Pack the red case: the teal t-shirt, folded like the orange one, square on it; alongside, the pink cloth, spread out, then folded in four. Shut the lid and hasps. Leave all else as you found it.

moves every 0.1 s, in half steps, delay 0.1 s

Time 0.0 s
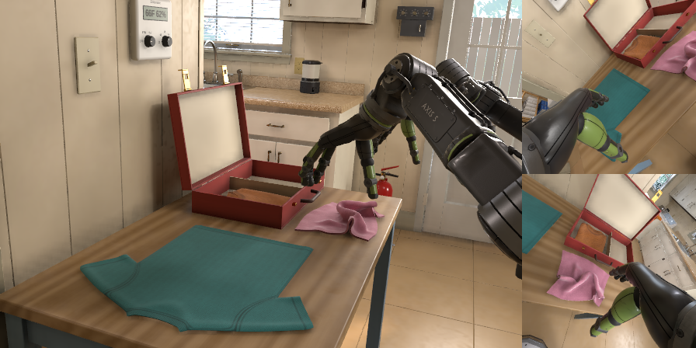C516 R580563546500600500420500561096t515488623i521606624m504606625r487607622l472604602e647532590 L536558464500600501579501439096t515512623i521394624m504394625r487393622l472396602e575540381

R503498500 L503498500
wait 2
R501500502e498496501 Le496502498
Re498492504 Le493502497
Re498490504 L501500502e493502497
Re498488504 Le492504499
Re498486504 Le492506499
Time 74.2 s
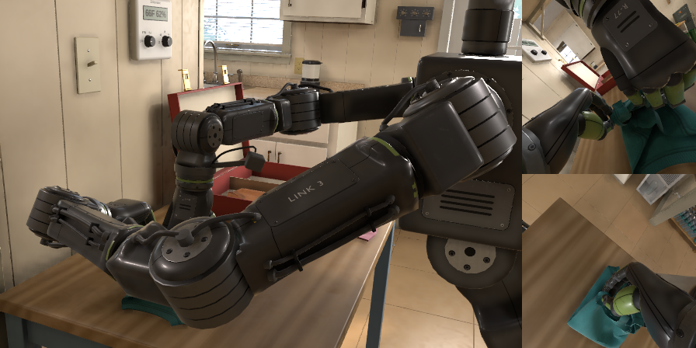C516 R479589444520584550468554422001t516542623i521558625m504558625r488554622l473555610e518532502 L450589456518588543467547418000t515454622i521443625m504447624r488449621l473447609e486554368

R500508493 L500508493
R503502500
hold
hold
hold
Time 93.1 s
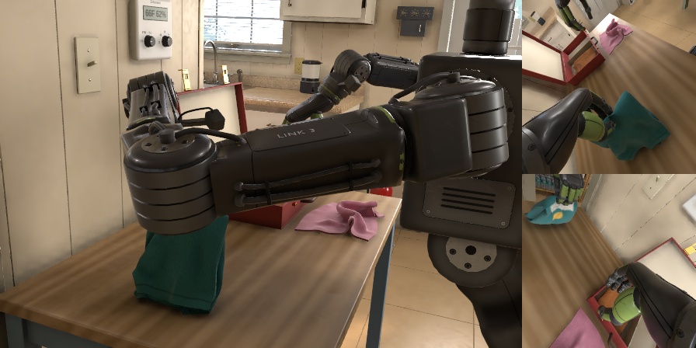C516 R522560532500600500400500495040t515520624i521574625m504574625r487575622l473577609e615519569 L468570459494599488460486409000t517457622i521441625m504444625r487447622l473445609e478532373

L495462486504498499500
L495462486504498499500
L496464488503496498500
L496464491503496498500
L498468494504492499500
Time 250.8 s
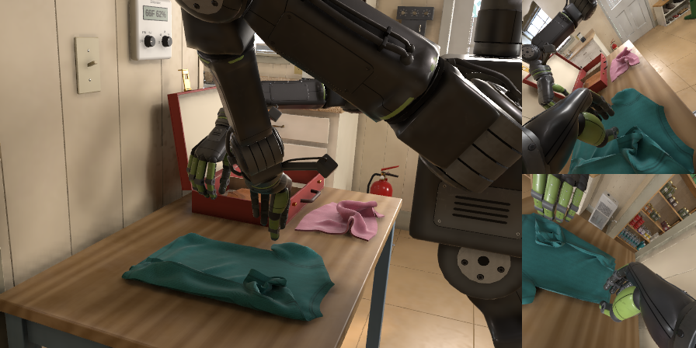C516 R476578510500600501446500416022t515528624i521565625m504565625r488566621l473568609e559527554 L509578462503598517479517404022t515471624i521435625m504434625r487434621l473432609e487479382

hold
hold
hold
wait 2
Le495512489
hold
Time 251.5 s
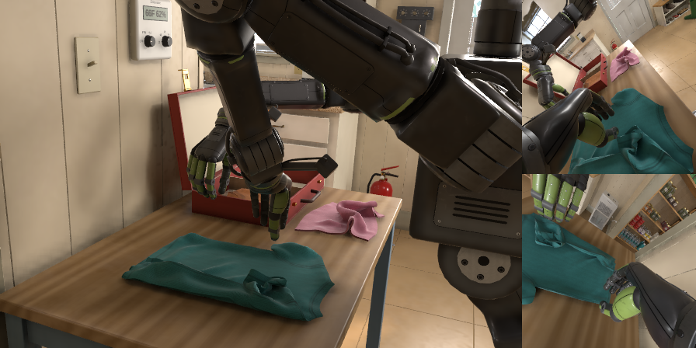C516 R476578510500600501446500416022t515528624i521565625m504565625r488566621l473568609e559527554 L509578461503598517479517404022t515471624i521435625m504434625r487434621l473432609e487479382

hold
hold
hold
L503498498499500498500
L512500499499504496500
L526502501500510493500
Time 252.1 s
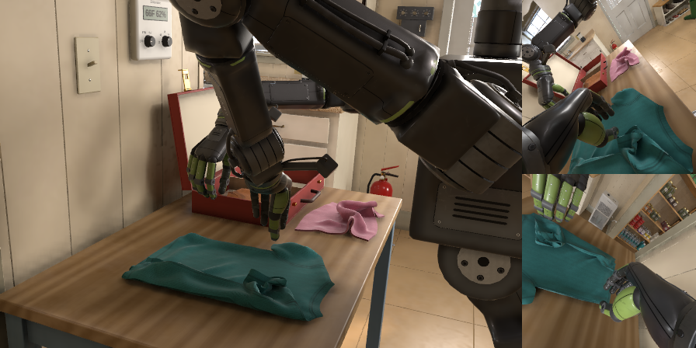C516 R476578510500600501446500416022t515528624i521565625m504565625r488566621l473568609e559528554 L509578461504599517479517404022t515471624i521435625m504434625r487434621l473432609e487480381

L544502503500516490500
L558502502499520486500
L563502499498524484500
L561502495497524485500e473572480
L554504493496524488500e474584477
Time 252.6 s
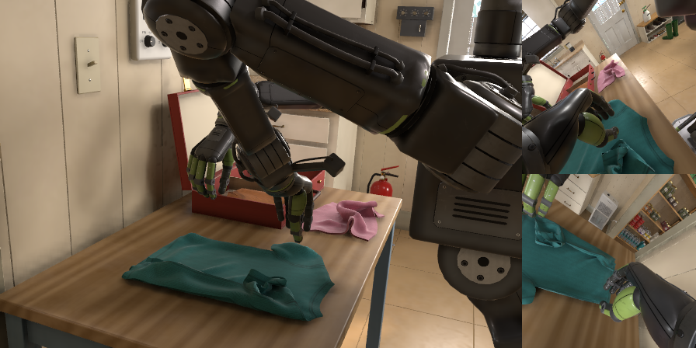C516 R476578510500600501446500416022t515528624i521565625m504565625r488566621l473568609e559528554 L521579462517598514466519408022t515471624i521435625m504434625r487434621l473432609e482489379

L539508492495518494500e479590478
L523510494496514501500e484594475
L502514496495506506500e490592473
L482516498495496511500e497590468
Re496502498 L466518500495486514500e504582468
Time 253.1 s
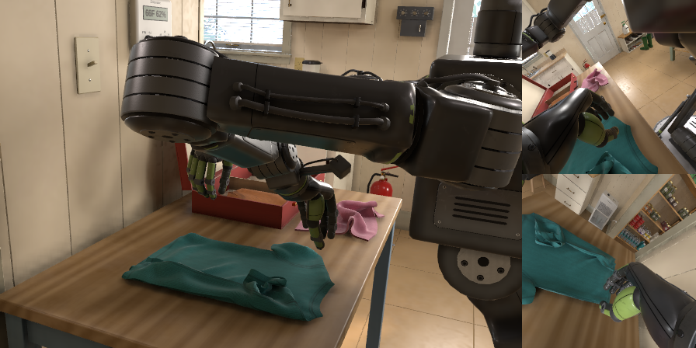C516 R476578510500600501446500416022t515528624i521565625m504565625r488566621l473568609e559528554 L529582460521598506453516413022t515471624i521435625m504434625r487434621l473432609e477512373

L453518500495480516500e507572468
L447518499496476518500e510560473
L449516498496476515500e510550473
L453510497498476514500e512540482
L462508495498480511500e509530486
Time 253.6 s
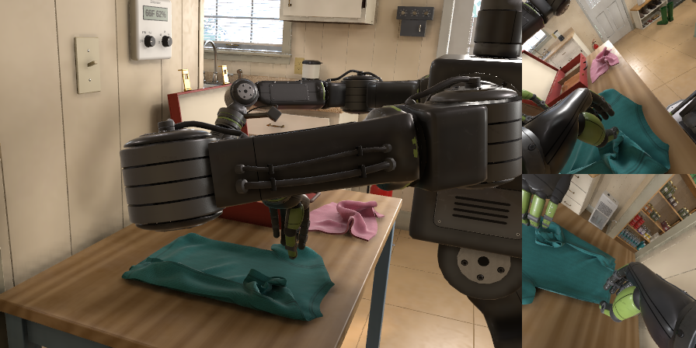C516 R476578510500600501446500416022t515528624i521565625m504565625r488566621l473568609e559528554 L515587461507600504469506405022t515471624i521435625m504434625r487434621l473432609e479530365

L478502496497488507500e505518489
L492500499e500506497
hold
hold
L503498498
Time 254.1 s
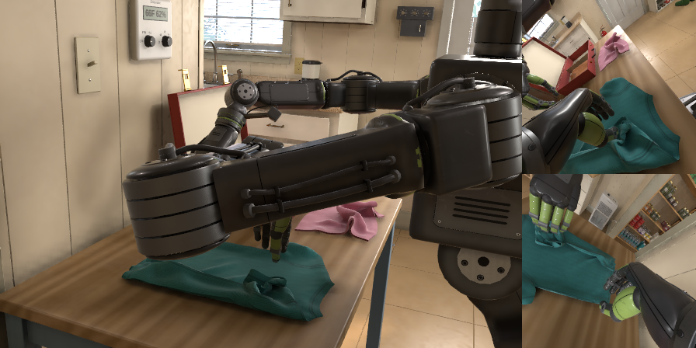C516 R476578510500600501446500416022t515528624i521565625m504565625r488566621l473568609e559528554 L509588460501600503479503402022t515471624i521435625m504434625r487434621l473432609e480535363

hold
R514498502498498501500 L502500499
R530500511 L502504499i500501500m500501500r500501500
R547502518497498500500 L503508498
R560502521497498500500 L503510498t500499500l500501500
R567504518498496501500 L502512499
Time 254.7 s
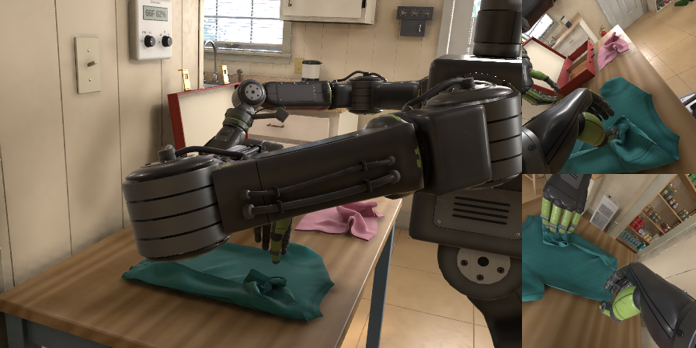C516 R481579512499600499448499415022t515528624i521565625m504565625r488566621l473568609e564529556 L509589460501600503479503402021t515471624i521435625m504435625r487435621l473432609e481535363

R573506512497496502500e562496521 L502512499m500501500r500501500
R574506503496496501500 L502512499t500497500i500502500
R575508495497496500500 L502512499t500499500i500501500l500501500
R574512486499496498500 L500514497
R573512482500496500500 L500514497501500502500m500501500
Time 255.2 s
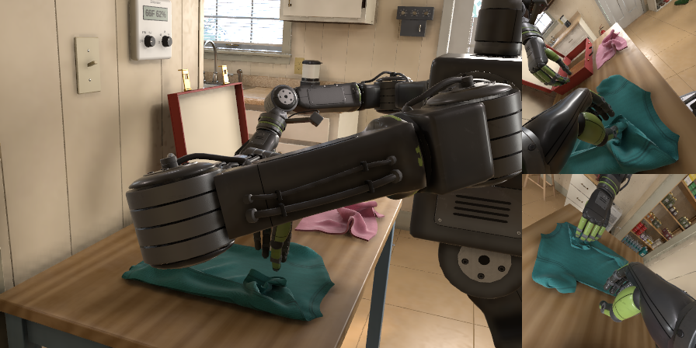C516 R501581515498600497451496413022t515528624i521565625m504565625r488566621l473568609e583528562 L509593460501600503479503402018t515469624i521437625m504436625r487436621l473433609e481537363

R569512480500494500500 L500512497
R564512479 L500512497r500501500
R555510480499496498500 L500510497
R546508482 L502506499
R528504487 L502502499
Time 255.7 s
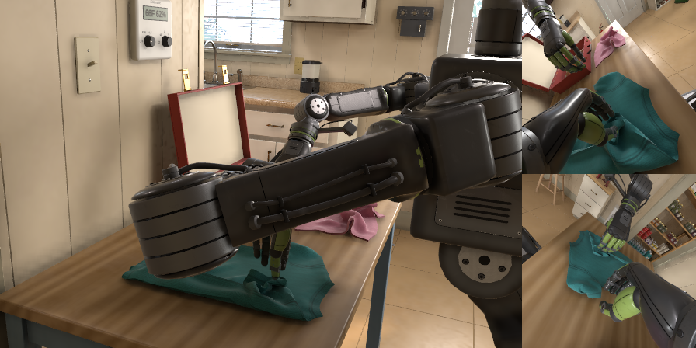C516 R519585510498600496454496411022t515528624i521565625m504565625r488566621l473568609e597528563 L509597460500600503479503402018t515469624i521437625m504437625r487437621l473434609e482539363

hold
R502498496
hold
L500498497
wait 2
R500500497 L500498497
R499500498
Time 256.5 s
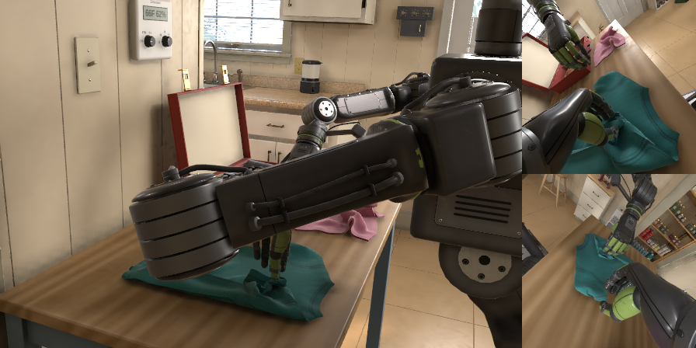C516 R522585508499600496454496411022t515528624i521565625m504565625r488566621l473568609e599528563 L509597460500600503479503402018t515469624i521437625m504437625r487437621l473434609e482540363

hold
hold
L500498497
L500502497
L502506499
L502510499
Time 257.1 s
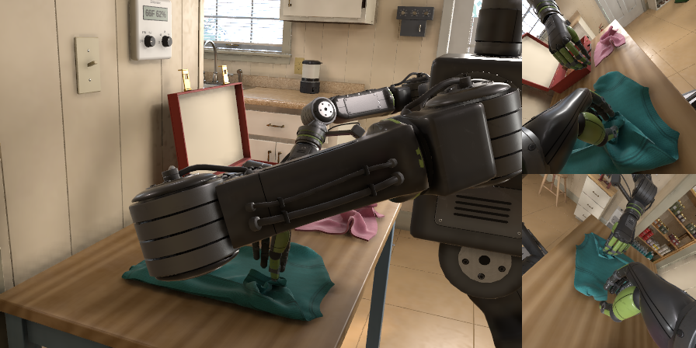C516 R522586509499600496454496411022t515528624i521565625m504565625r488566621l473568609e599528563 L509598460500600503479503402018t515469624i521437625m504437625r487437621l473434609e482540362

L500510500
L500510500
L500510497
L500510497
L499510498
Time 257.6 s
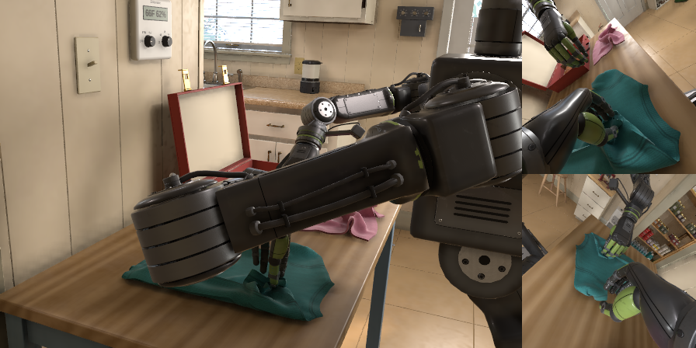C516 R522586509499600496454496411022t515528624i521565625m504565625r488566621l473568609e599528563 L509601460500600503479503402018t515469624i521437625m504437625r487437621l473434609e482542363

L502510499502500499500
L502510499
L502510499
hold
hold
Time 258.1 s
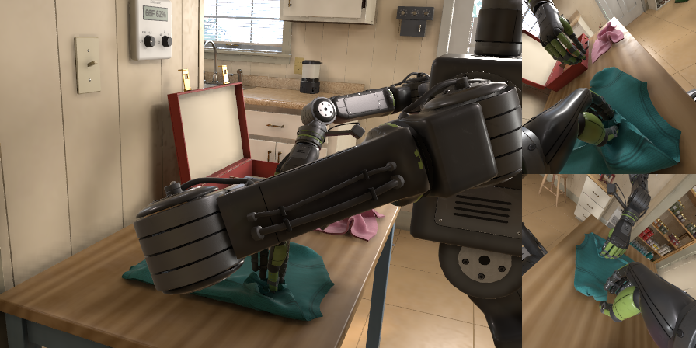C516 R522586509499600496454496411022t515528624i521565625m504565625r488566621l473568609e599528563 L509604461501600504479504402018t515469624i521437625m504437625r487437621l473434609e483543363

Li500501500
hold
Lt500498500i500502500m500502500r500502500l500502500
L500500500t500495499m500501500r500505500l500506500
Lt501490497i500504499m500503499r500505500l500506500
L501498502t501486496i500507498m500504499r500505500l500505500
hold
L501498502
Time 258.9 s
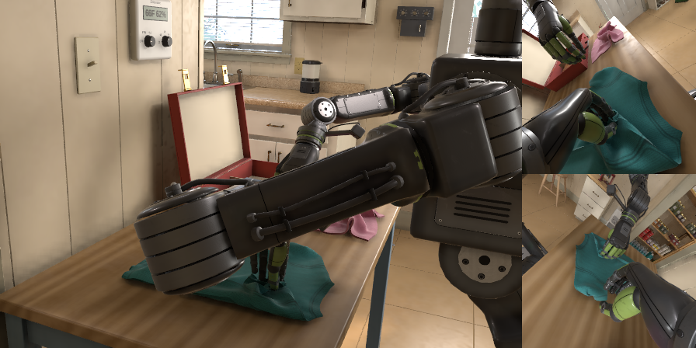C516 R522586509499600496454496411022t515528624i521565625m504565625r488566621l473568609e599528563 L509604461501600504479504402005t516460622i521441624m504440625r487442621l473440609e483544363

Li500504499m500502500r500501500l500502500
L503498500t501495499r500502500
L503498500m500502499
L503498500t501494498i499505499m500502499l500501500
Li499506498m500503499r500501500l500502500
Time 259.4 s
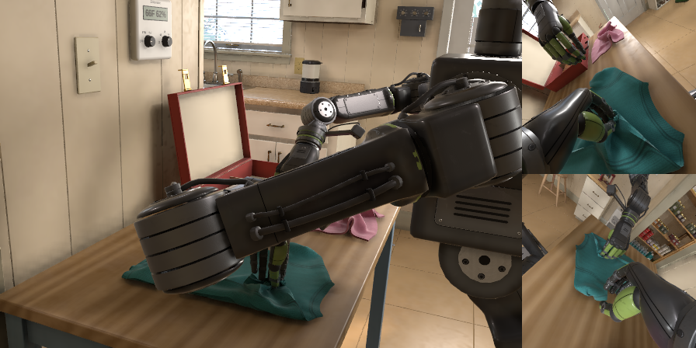C516 R522586509499600496454496411022t515528624i521565625m504565625r488566621l473568609e599528563 L509604462501600504479504402000t516458622i521442624m504443624r487445621l473443609e483544364

Lt500494498r500501500
L502498499t501493498
Lr500501500
Li500506498
Lr500501500
Lt501493497l500501500
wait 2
L501494502
L502490506503498500500
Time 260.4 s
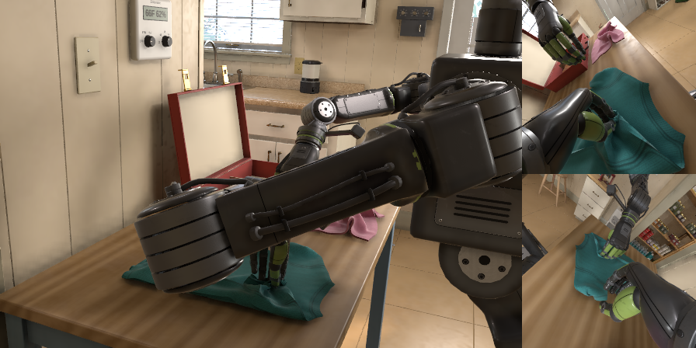C516 R522586509499600496454496411022t515528624i521565625m504565625r488566621l473568609e599528563 L509604462501600504479504402000t516457622i521443625m504444624r487447621l473446609e483544364

L501488509
L503488510504500499500
L502490513504500499500
L503496515504500499500m500502500
L503498515504500499500
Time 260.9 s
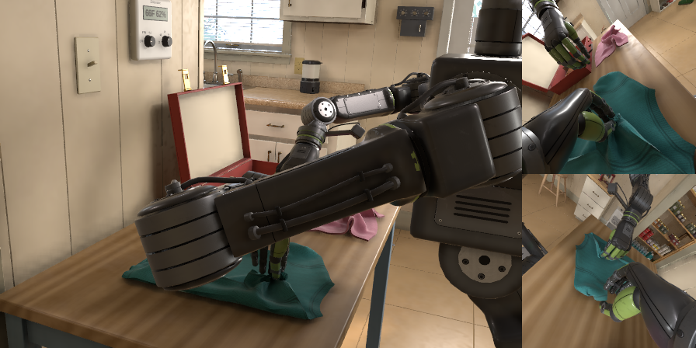C516 R522586509499600496454496411022t515528624i521565625m504565625r488566621l473568609e599528563 L509602466501600507479507402000t516457622i521443625m504445624r487447621l473446609e482544366

L503498515504500499500
L502498513i499507498
L503498510503500500500
L502498506r500501500
L500498500502500499500t501492497
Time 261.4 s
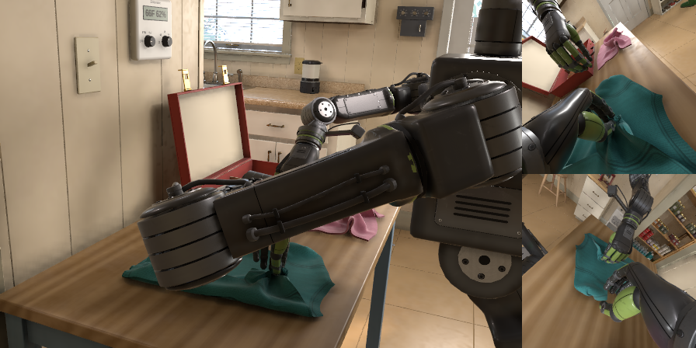C516 R522586509499600496454496411022t515528624i521565625m504565625r488566621l473568609e599528563 L510602470502600510479510403000t516457622i521443625m504445624r487447621l473446609e482546369

L500498497
hold
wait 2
L501494492
L501490487498500501500
L500490483
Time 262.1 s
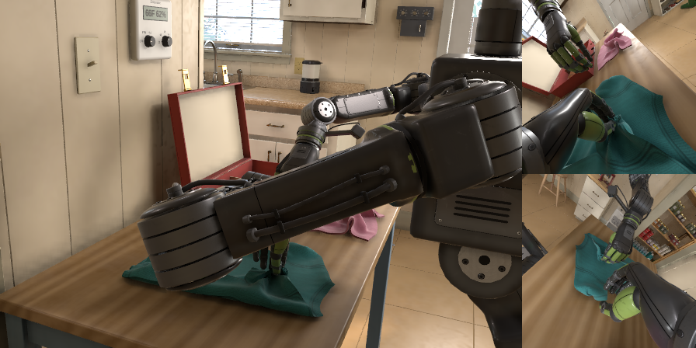C516 R522586509499600496454496411022t515528624i521565625m504565625r488566621l473568609e599528563 L510601469502599510480510403000t516457622i520443625m504446624r487448621l473446609e482545369

L498492480497502500500
L498496477
L501498477498500501500
L502500479
L500502483498500501500
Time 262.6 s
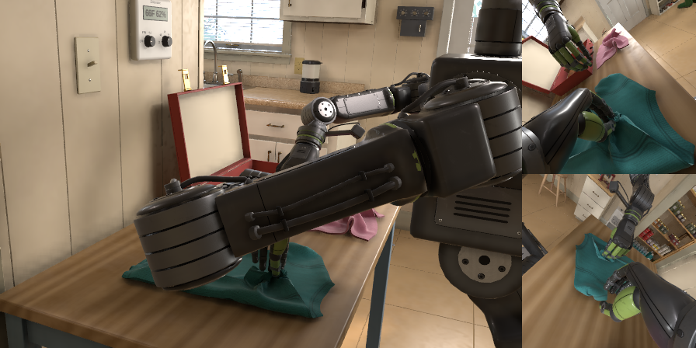C516 R522586509499600496454496411022t515528624i521565625m504565625r488566621l473568609e599528563 L509600464502600508479508403000t516457622i520443625m504446624r487448621l473446609e483543364

hold
L502498496
hold
L500498497
hold
L500494493
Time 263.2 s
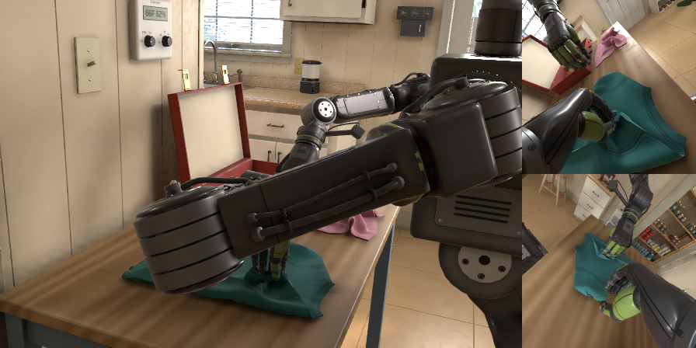C516 R522586509499600496454496411022t515528624i521565625m504565625r488566621l473568609e599528563 L509601462501600507479507403000t516457622i520443625m504446624r487448621l473446609e483543363

L499488491
L497484490
L498484487
L498482484
L497480482e498478487
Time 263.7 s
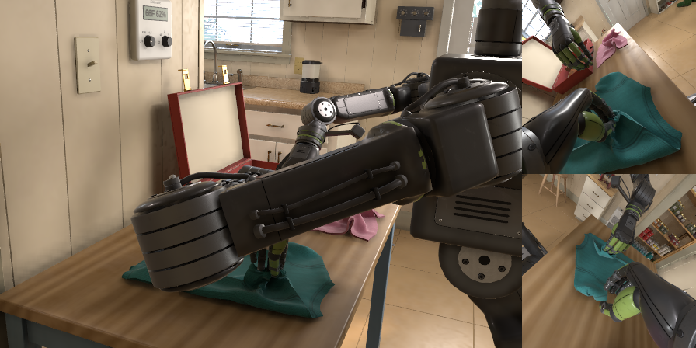C516 R522586509499600496454496411022t515528624i521565625m504565625r488566621l473568609e599528563 L508598460501600507479507403000t516457622i520443625m504446624r487448621l473446609e483541360

L496478481499500498500
L495480479
L496480478
L495480476
L493478470
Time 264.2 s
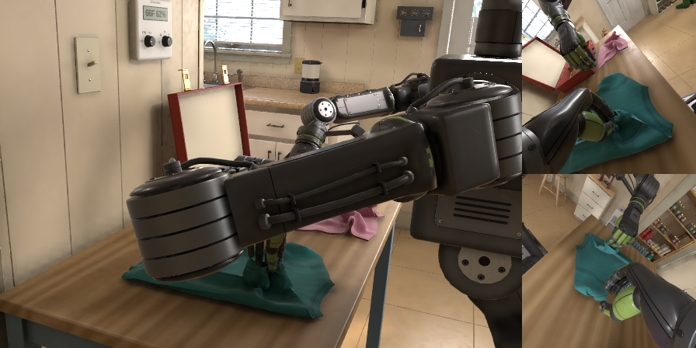C516 R522586509499600496454496411022t515528624i521565625m504565625r488566621l473568609e599528563 L507592455502600507479507403000t516457622i520443625m504446624r487448621l473446609e483536355

L493478466
L491478464
L494480465
L496486474
L498492487
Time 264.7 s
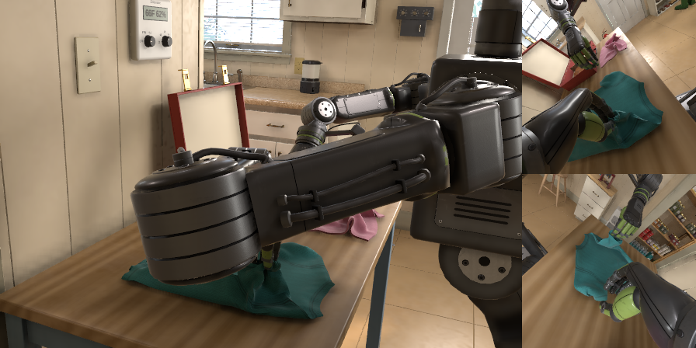C516 R522586508499600496454496411022t515528624i521565625m504565625r488566621l473568609e599528563 L504587446502600507479507402000t516457622i520443625m504446624r487448621l473446609e487531346

R502498499 L502500503
L510506520503500500500
L512512531504500499500
L513516532504500499500
L511516529
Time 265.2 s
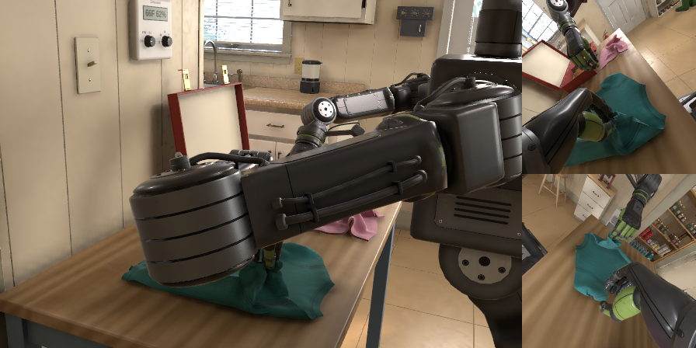C516 R522586508499600496454496411022t515528624i521565625m504565625r488566621l473568609e599528563 L506589450502600509479509403000t516457622i520443625m504446624r487448621l473446609e486533348

L509516523503500500500
L508516519504500499500
L507516517
L508518514503500500500
L507518513
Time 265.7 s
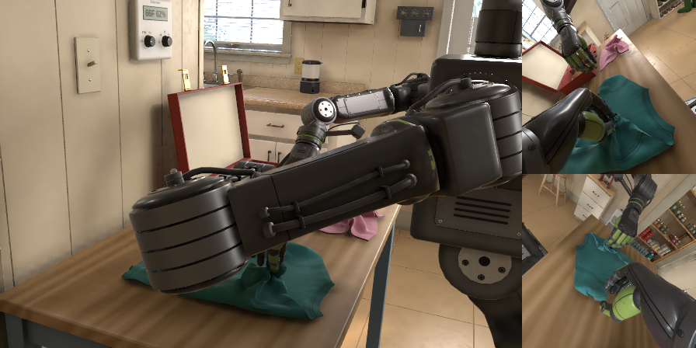C516 R522586508499600496454496411022t515528624i521565625m504565625r488566621l473568609e599528563 L508594457503599511479511403000t516457622i520443625m504446624r487448621l473446609e484538354

L505516511503500500500
L504516509
L503514508
L505510506502500499500
L502506503
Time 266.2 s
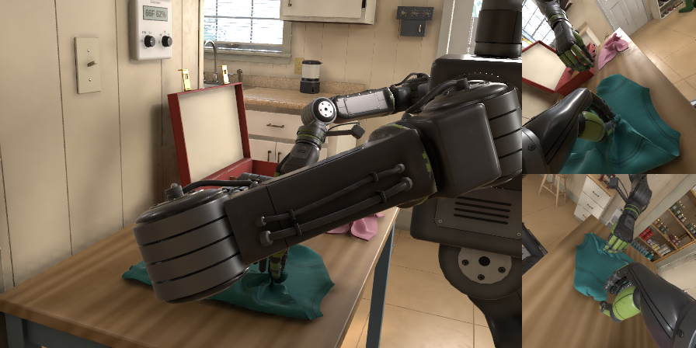C516 R522586509499600496454496411022t515528624i521565625m504565625r488566621l473568609e599528563 L509598460503599513479513403000t516457622i520443625m504446624r487448621l473446609e484542357

hold
hold
hold
L503504498
L506510501
L507512503
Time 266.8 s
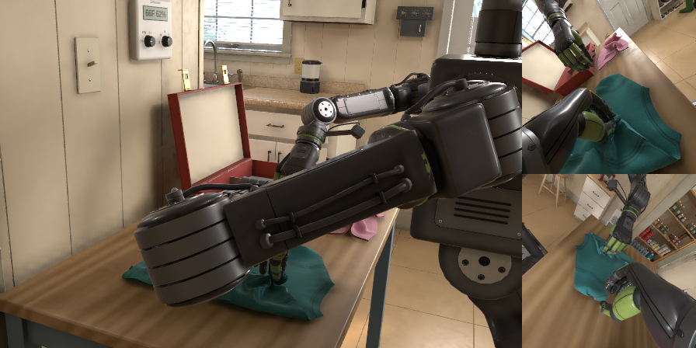C516 R522586509499600496454496411022t515528624i521565625m504565625r488566621l473568609e599528563 L509600460503599513479513403000t516457622i520443625m504446624r487448621l473446609e484543358

L504510502
L503504500501498502500
L503500500i500507498
L503500500t500496499i500505499m500500499r500498500l500499500
L503500500t500504501i500499500m500496501r500493500l500494500
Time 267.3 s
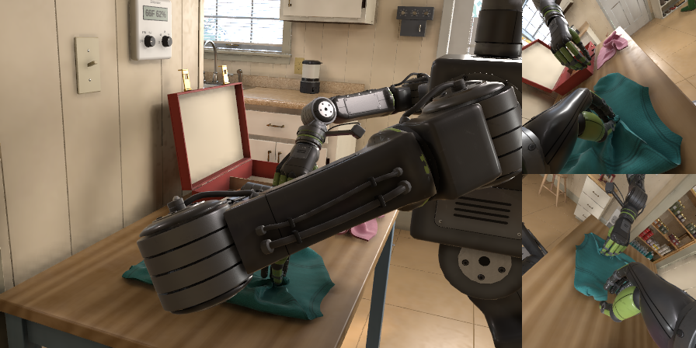C516 R522586509499600496454496411022t515528624i521565625m504565625r488566621l473568609e599528563 L510602461502599514480514403000t516457622i521443625m504446624r487448621l473446609e485545359

L503498500t500509502i500496500m500494501r500491500
Lt500510502i500495500m500494501l500494500
Lr500496500l500495500
L502498499t500506500i500496500m500496500r500496500l500494500
L503498500t500503500
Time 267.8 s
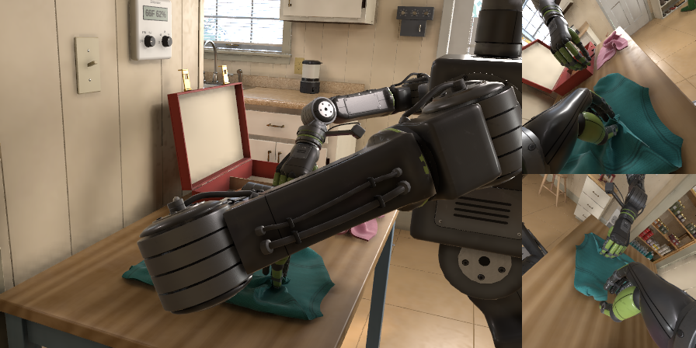C516 R522586509499600496454496411022t515528624i521565625m504565625r488566621l473568609e599528563 L510602462502599514480514403014t515467624i521439625m504439625r487439621l473437609e485546359

L501496502e495492506
L498486504
R500498497 L493474507497498500500
R501500494 L487462512496496501500
R500500493 L482458516496496501500
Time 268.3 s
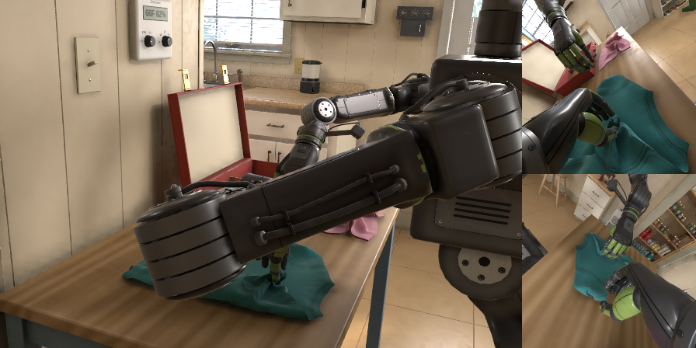C516 R522586508499600496454496411022t515528624i521565625m504565625r488566621l473568609e599528563 L509598463502599512481512403019t515470624i521436625m504436625r487436621l473434609e483543361

R500500493 L478466521497494502500
R498502494t500501500 L473476524498492501500
R500504493t500500501e490494500 L467482529497492500500
R499504491e490496500 L460482537497490500500
R497502490 L453484544498490501500
